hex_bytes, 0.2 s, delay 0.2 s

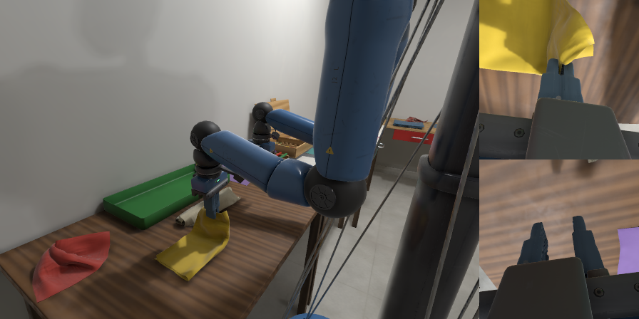R 88 344 874, 1 100 0, -84 1 54, 30. L -60 365 613, 6 99 10, 53 -12 84, 4. Base. Camera 456, 1 32 95, 100 -4 0

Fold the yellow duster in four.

800800800800800800AD780B7327AC74980B81CFFF800800800
